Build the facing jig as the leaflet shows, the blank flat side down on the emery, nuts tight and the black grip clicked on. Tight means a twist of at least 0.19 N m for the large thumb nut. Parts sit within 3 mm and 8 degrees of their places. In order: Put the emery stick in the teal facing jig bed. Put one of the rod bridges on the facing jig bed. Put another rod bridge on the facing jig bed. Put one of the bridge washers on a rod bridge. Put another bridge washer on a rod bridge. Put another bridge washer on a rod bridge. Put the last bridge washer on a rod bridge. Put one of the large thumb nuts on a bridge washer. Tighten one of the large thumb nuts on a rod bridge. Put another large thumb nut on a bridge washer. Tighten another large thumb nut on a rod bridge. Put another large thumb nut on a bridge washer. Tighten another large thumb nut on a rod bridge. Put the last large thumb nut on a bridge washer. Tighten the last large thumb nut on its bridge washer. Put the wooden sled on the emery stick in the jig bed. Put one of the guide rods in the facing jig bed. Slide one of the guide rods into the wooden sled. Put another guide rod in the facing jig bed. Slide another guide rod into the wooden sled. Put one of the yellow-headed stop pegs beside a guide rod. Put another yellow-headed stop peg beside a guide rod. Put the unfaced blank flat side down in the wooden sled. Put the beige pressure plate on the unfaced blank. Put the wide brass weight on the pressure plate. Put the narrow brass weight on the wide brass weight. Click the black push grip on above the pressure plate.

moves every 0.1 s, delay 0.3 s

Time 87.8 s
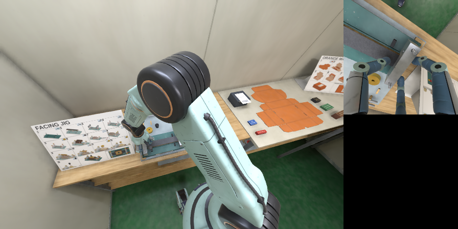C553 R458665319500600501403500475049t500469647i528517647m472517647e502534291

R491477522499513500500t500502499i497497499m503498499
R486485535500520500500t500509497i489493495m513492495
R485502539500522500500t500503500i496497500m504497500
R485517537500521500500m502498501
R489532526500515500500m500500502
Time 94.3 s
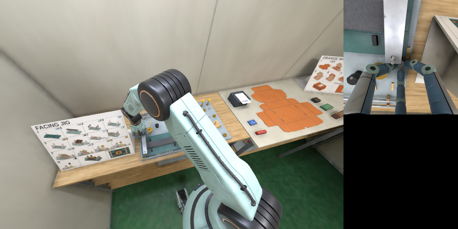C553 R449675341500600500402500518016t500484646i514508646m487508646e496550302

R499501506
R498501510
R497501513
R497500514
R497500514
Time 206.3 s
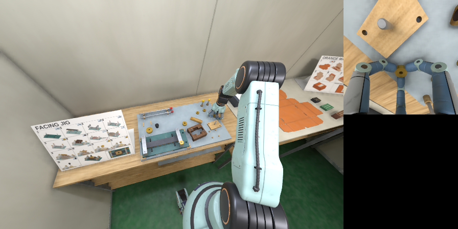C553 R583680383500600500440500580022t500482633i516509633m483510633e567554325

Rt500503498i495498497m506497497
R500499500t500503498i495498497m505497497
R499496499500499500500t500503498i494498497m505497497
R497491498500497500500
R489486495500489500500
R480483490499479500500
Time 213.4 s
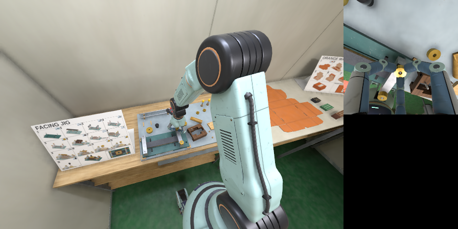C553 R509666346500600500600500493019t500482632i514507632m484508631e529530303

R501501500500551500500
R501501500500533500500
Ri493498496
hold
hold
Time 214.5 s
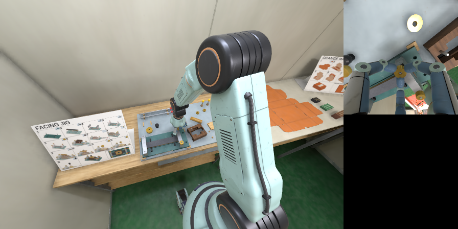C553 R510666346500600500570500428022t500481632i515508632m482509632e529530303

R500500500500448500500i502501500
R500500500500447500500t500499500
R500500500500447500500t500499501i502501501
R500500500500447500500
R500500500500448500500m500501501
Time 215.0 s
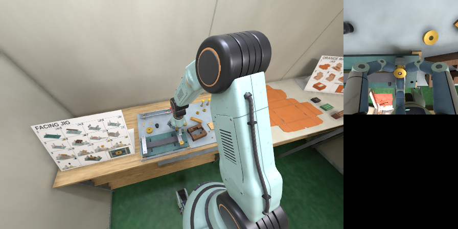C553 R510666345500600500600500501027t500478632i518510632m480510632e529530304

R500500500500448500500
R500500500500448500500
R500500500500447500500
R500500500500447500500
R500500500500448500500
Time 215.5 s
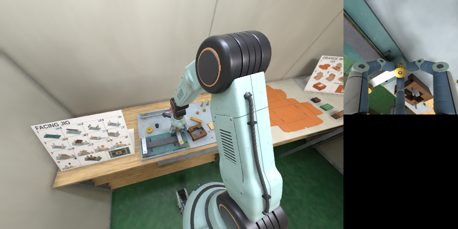C553 R510666345500600500554500584029t500478633i519511633m480511633e529530304

R500500500500448500500
R500500500500448500500
R500500500500447500500
R500500500501447500500
R500500500501448499500
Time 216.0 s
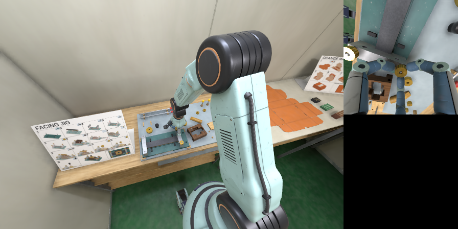C553 R510666345500600500459500591029t500478633i519511633m480511633e529530304

R500500500500448499500
R500500500500447499500
R500500501500447500500
R500500500500448500500
R500500500500447500500
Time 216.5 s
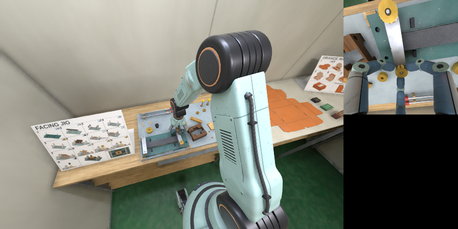C553 R510666345500600500401500515029t500478633i519511633m480511633e529530303

R500500500500447499500
R500500500500448499500
R500500500500448500500
R500500500500448500500
R500500500500447500500
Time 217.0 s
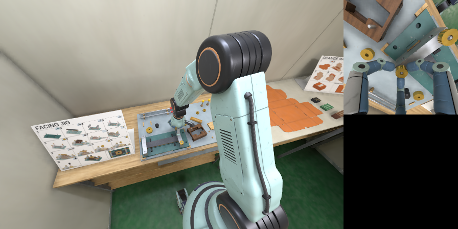C553 R510666346500600500427500432029t500478633i519511633m480511633e529530304

R500500500500451500500
R500500500500469500500
R500500500501489500500
hold
R500500500500500500500
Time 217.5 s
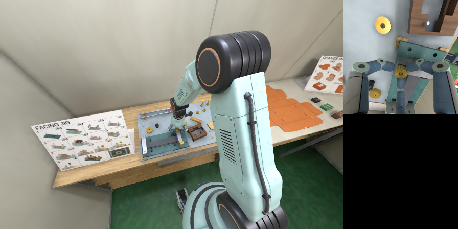C553 R510666346500600499510499401029t500478633i519511633m480511633e529530304

hold
hold
R500500499500501500500t500505500i496498500m505498500
R499500499500502500500
R499500499500503500500t500505500i496498500m505497500
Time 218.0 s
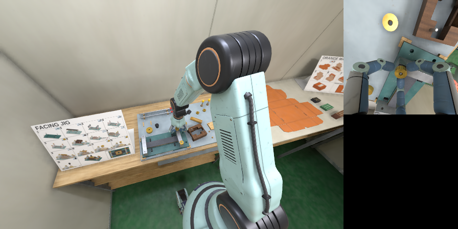C553 R510666346500600500514500401029t500478633i519511633m480511633e529530303

R500500500500508500500t500499500i496497500m500500499
R500500500500525500500t500501499i498499499m503498498
R500501500500543500500t500504497i494497496m507496495
R500501500500552500500t500508495i491496493m510493493
R500500500500553501500t500508495i489496492m510493493
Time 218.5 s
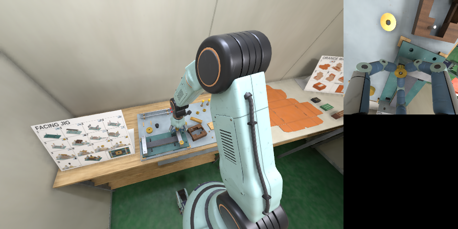C553 R509666345500600500503500400022t500481633i516508633m483510633e529530303

R500500500500553501500
R500499500500554500500i490496494
R500499500499554500500t500506497
R500499501500554500500i490497494
R500499501500554500500
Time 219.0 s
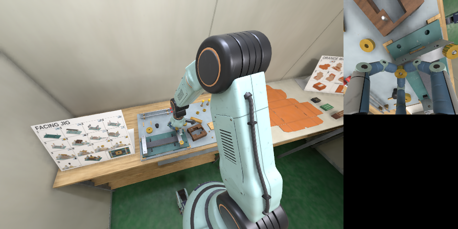C553 R509666345500600500419500441018t500483631i515507631m485510632e529530303

R500499501500554501500
R500499501500554501500
R500499501500553500500
R500500501500554500500
R500500501500553501500i489497493m508492494
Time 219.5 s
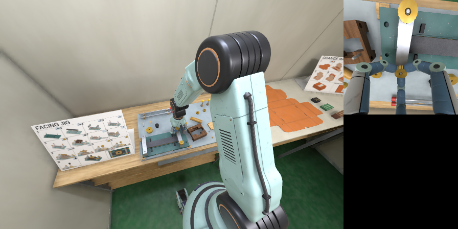C553 R509666345500600500407500537019t500483632i515507632m485510632e529530304

R501499501500554501500
R501499501500553501500
R501499501500554500500
R501499500500554500500
R501500500500554501500
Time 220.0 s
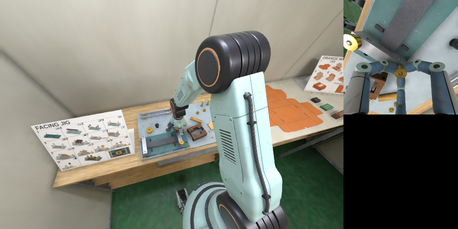C553 R509666345500600500492500600018t500483632i515507632m485509632e529530304

R501500500500553501500
R501499500500554501500
R501499500500553500500
R501500500500554500500i489498494
R501500499500554500500
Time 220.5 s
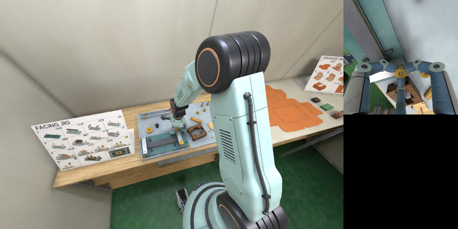C553 R509667345500600500574500567018t500483632i515507632m485509632e529530304

R501499499500553501500
R501499499500554501500
R501500499500554500500
R500500499500550500500
R500499499500531500500
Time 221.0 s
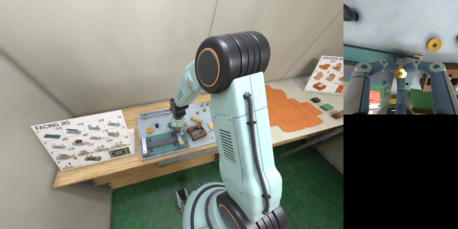C553 R509667345500600500596500472018t500483632i514507632m485509632e529530303

R500499500500511500500
Rt500505497i491499495m507494496
Ri492499496m506494497
Rt500504497m506495497
Ri493499496m506495496
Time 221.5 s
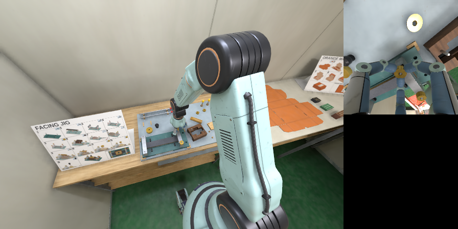C553 R509667345500600500565500424018t500483632i514508632m484509632e529530304

R500500499t500502499i496499498m503497498
R500500499500498500500t500501500i500499500m501500500
R500500499500494500500t500498500i502501500m498501500
R500500500500488500500t500496500i503502500m496502500
R500500500500477500500
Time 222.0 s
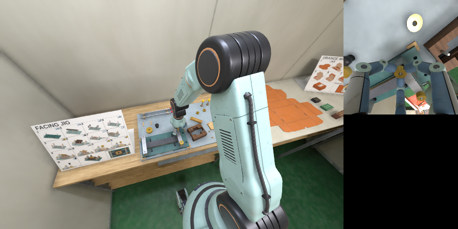C553 R509666345500600500566500425020t500482632i515508632m484509633e529530304

R500500500500461499500m498501500
R500500500500451499500i502502500
R500500500500448500500m500501500
R500500500500447500500
R500500500500447500500
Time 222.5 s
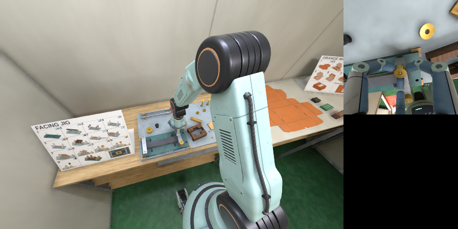C553 R509666345501600500596499471028t500478632i518510632m480511633e528530304

R500500500500447500500
R500500500500447500500
R500500500500448500500
R500500500500447500500
R500500500500447500500
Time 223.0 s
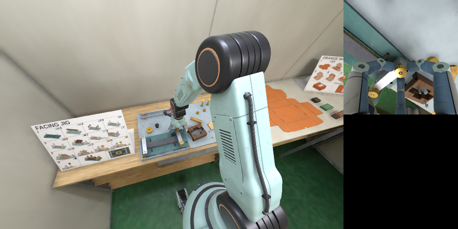C553 R509666345500600500576500565029t500478632i519511632m480511633e529530304

R500500500500447500500
R500500500500448500500
R500500500500448500500
R500500500500447499500
R500500500500447499500
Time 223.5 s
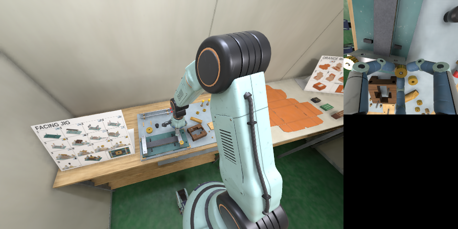C553 R509666345500600500488500599029t500478632i519511632m480511633e529530304

R500500500500447500500
R500500501500447500500
R500500500500448500500
R500500500500447500500
R500500500500448500500
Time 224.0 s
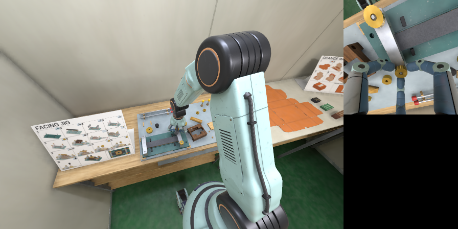C553 R509666345500600500406500534029t500478632i519511632m480511633e529530304

R500500500501448500500
R500500500501447500500
R500500500500447499500
R500500500500447499500
R500500500500448500500
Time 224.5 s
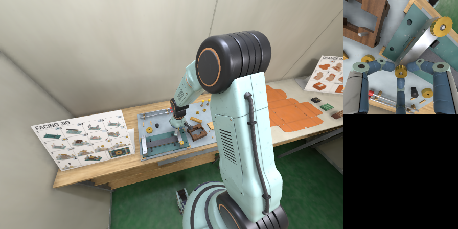C553 R509666345500600500420500440029t500478632i519511632m480511633e529530304

R500500500500447500500
R500500500500447500500
R500500500501459500500
R500500500501480500500
hold
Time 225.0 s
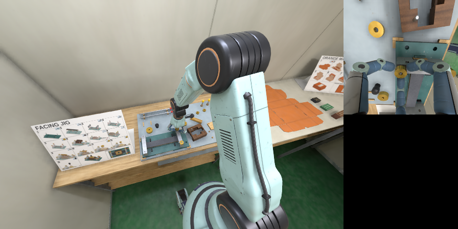C553 R509666345500600500505500400029t500478632i519511632m480511633e529530304

hold
R500500500500502500500t500505500i496497500m505497500
R500500500500503500500
R500500500500503500500t500505500
R500500500500507500500t500499500i496498500m500500499
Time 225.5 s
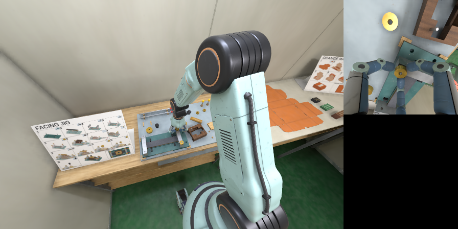C553 R509666345500600500513500401025t500480632i518510633m482510633e529530303

R500500500499525500500t500500499i498499499m503498498
R500500500499544500500t500503497i494497496m507496495
R500500500500552500500t500506496i492496494m509494494
R499500500500553500500t500506497i491496494m510494494
R499500500500554500500t500506497i490496494m510493494
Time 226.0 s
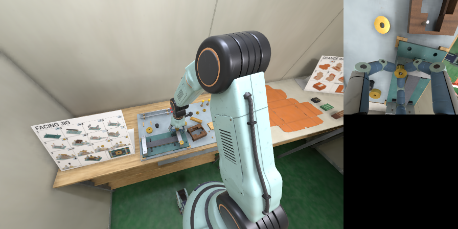C553 R509666345500600500467500406020t500482632i515508632m484510632e529530304

R500499500500554500500
R500499500500554500500i489497494m510493494
R500500501500554500500m510493493
R500500501500554501500
R500499500500554501500
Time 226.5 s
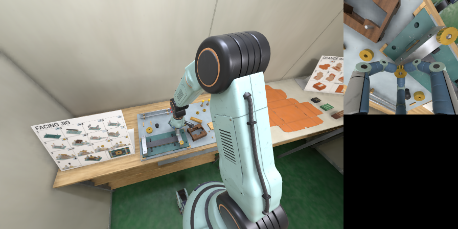C553 R509667345500600500405500468019t500483631i515507632m485509632e528530304

R500499500500554500500
R500500500500553500500
R501500500500554501500
R501500500500554501500
R501500500499554500500
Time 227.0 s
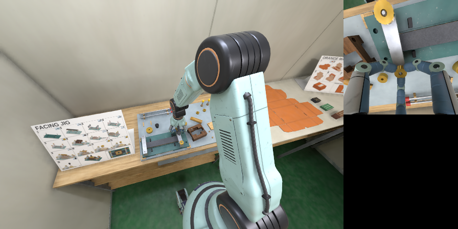C553 R509667345500600500423500563018t500483631i515507632m485509632e528530304

R501500500499554500500
R501500500500553501500
R501500500500554501500
R501500500500554500500
R501500500500553500500
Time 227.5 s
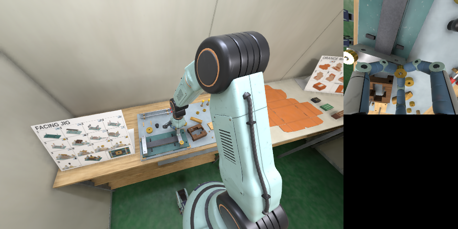C553 R509667345500600500523500597018t500483631i515507632m486509632e529530304

R500500499500554500500i488498493
R500499499500554501500
R501500500500554501500
R501500499500554500500
R500499499500553500500
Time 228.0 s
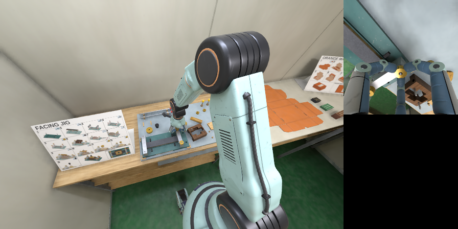C553 R509667345500600500595500532018t500483631i515507632m485509632e528530304

R500500499500553500500
R500500499500554500500
R500499499500550500500
R500499500500530500500
R500500500500511500500
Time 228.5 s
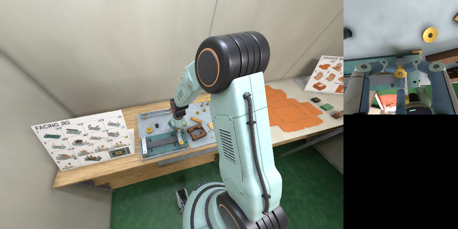C553 R509667345500600500578500437018t500483631i515507632m485509632e528530304

Rt500505497i491499495m509494494
Rt500503498i492500496m507495495
Ri494500497m505496496
R500499499500498500500t500501500i498500499m502498499
R499499499500496500500t500499500i501500500m500501500
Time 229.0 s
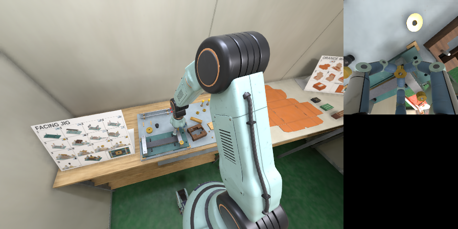C553 R509667345500600500565500424019t500482631i515507632m485509632e528530304

R499500500500492500500t500497500i502501500m498502500
R500500500500484500500t500496500i503502500m497502500
R500500500500469500500
R500500500500456500500t500499500
R500500500500450500500i501501500
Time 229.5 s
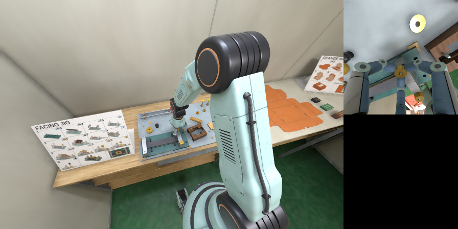C553 R509667345500600500575500434024t500479632i517509632m483510632e528530304

R500500500501449500500i501501500m499500500
R500500500501448500500t500500501i501501500
R500500500500449500500i500501500
R500500500500449499500i500501500
R500500500500448499500
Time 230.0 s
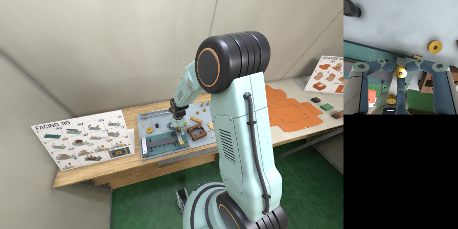C553 R509667345500600500598500519028t500478632i519510633m481511633e528530304

R500500500500449500500
R500500500500449500500
R500500500500448500500
R500500500500448500500
R500500500500449499500
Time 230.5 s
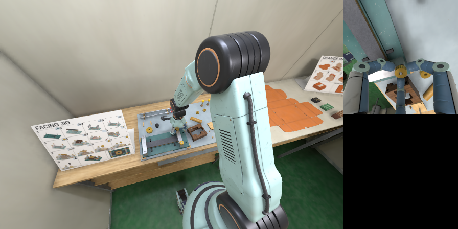C553 R509667345500600500541500591029t500478633i519511633m481511633e528530304

R500500500500449499500
R500500500500449500500
R500500500500449500500
R500500500500448500500
R500500500500448499500
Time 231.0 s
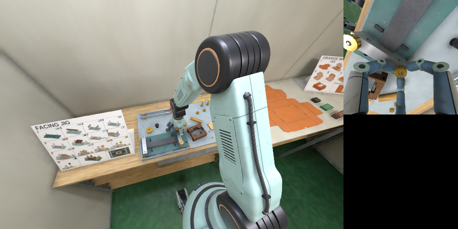C553 R509667345500600500448500585029t500478633i519511633m481511633e529530304

R500500500500449499500
R500500500500449500500
R500500500500448500500
R500500500500448500500
R500500500500449500500
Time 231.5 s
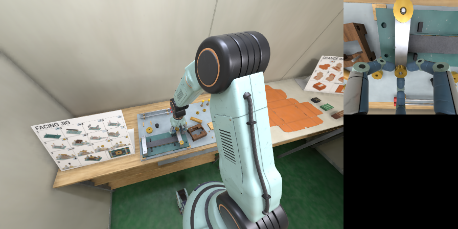C553 R509667345500600500400500494029t500478633i519511633m481511633e529530304

R500500500500453500500
R500500500501470500500
hold
hold
hold
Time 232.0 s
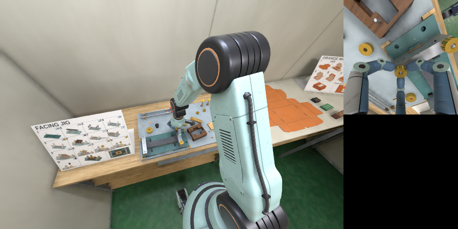C553 R509667345500600500431500428029t500478633i519511633m481511633e529530304

R500500500500501499500t500505500i496498500m504498500
R500500501500502499500
R500500501500503500500t500505500i496498500m504497500
R500500500500507501500t500499500i496497500m504497500
R500500500500525500500t500501498i497498498m503498498
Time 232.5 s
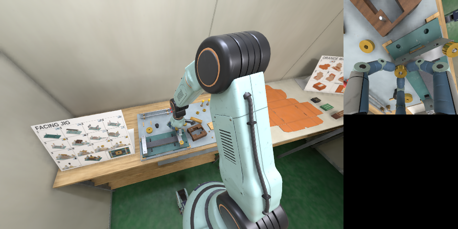C553 R509667345500600500429500429022t500482633i517510633m484510633e528530304

R500500500499544500500t500507495i490495493m509495493
R500501500500552500500t500512493i484492488m515491488
R500500500500553500500t500513492i482491486m517490486
R500499500500555501500t500511493i483492488m516490488
R500499501500555501500
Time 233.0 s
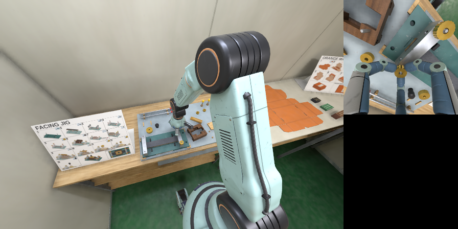C553 R509667345500600500401500487018t500483631i515507632m485509632e528530304

R500499501500554500500
R500499501500554500500i483493488
R500499501500554501500
R500499501500554501500
R500499501500554500500
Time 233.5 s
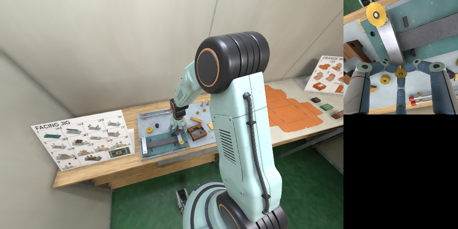C553 R509667345500600500430500571018t500484631i515507632m486509632e528530304

R500499501500553500500
R501499501500553501500
R501499500500554501500
R501499500500554500500i483494488
R501499500500551500500
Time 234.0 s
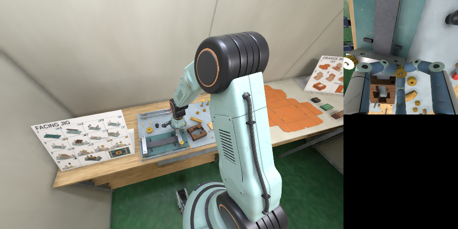C553 R509667345500600500523500597018t500483631i515507632m486509632e528530304

R500499500500537501500
R501499500500523501500
R501499500500516500500t500509494i484496490m513490490
R500499500500515500500t500508495i486498492m511491492
R501499500500515500500t500509494i484497490m512490490
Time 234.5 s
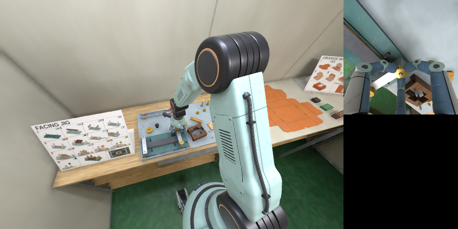C553 R509667345500600500585500553018t500484631i515507632m486509632e528530304

R501499500500514500500t500510494i483496489m514489489
R500499500500514500500t500511493i482495488m515489488
R500499500500515500500
R501499500500515500500
R501499500500514500500
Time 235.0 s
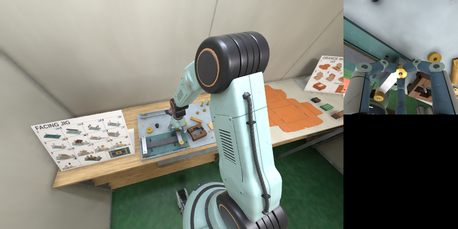C553 R509667345500600500596500528018t500483632i515507632m486509632e528530304

R500499500500515500500
R500499500500515500500
R500499500500514500500i481497488
R500499500500514500500
R501499500500515500500
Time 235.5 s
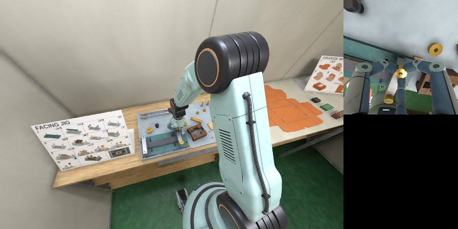C553 R509667345500600500600500498018t500484631i516506632m486510632e528530304

R501499500500515500500i481498488m514486487
R500499500500515500500
R500499500500515500500
R500499500501515500500
R500499500501514500500m512485488
